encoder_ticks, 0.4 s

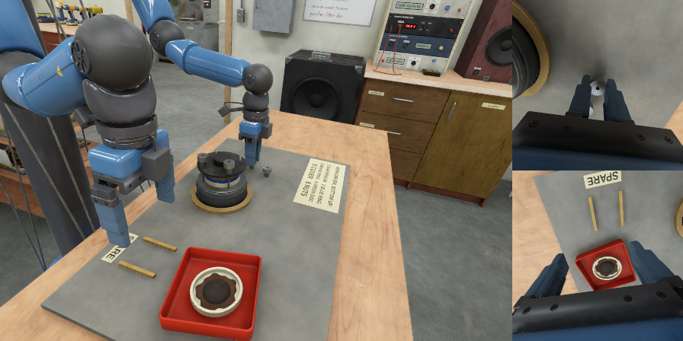R joints 25 10 103 0 -113 -16, 451 -386 1005, 0 0 -100, 16 99 0, 94. L joints -23 25 62 0 -87 10, 541 17 898, 0 0 -100, 23 97 0, 23. Torso joints 825. Base. Camera 655 -673 1287, -12 84 -52, 98 18 7
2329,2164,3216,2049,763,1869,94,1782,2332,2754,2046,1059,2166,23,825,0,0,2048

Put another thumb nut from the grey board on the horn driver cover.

2329,2165,3216,2049,763,1869,94,1784,2324,2866,2051,954,2314,0,825,0,0,2048
